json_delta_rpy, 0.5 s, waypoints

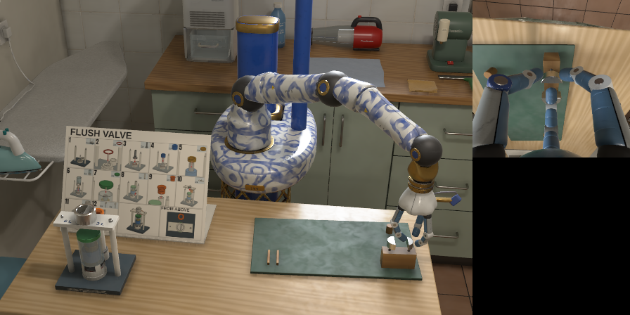R 492 473 102, 1 0 -100, 90 -44 0, 27, tips 0 -22 146, 19 11 146, -19 11 146. Base. Camera 1836 223 1102, -85 -13 -51, -14 99 -1

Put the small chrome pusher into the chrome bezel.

{"arm": {"position": {"x": 0.2, "y": -0.2, "z": -10.1}, "grip": 0.18, "thumb": {"thumb_x": 0.0, "thumb_y": 2.4, "thumb_z": 0.0}, "index": {"index_x": -1.9, "index_y": -1.0, "index_z": 0.0}, "middle": {"middle_x": 1.4, "middle_y": -1.0, "middle_z": 0.0}}, "base": {"forward": 0.0, "left": 0.2, "turn_left": 0.0}}
